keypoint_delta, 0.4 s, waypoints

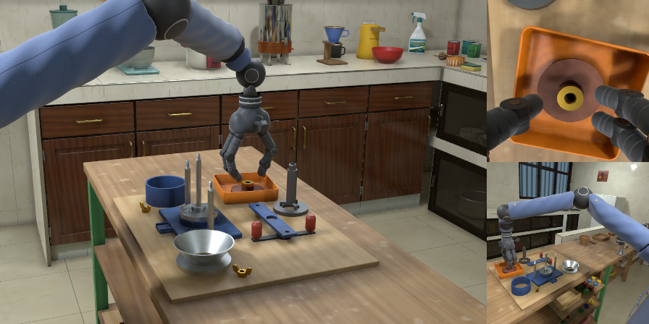R 25 537 1606, 0 100 -1, -92 0 -39, 52, tips 0 -37 176, 15 36 178, -15 37 178. Base. Camera 616, 1 30 95, 100 -2 0

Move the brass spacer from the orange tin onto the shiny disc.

R500525500469499487531499513t500518500i500481500m500481500 B500500500
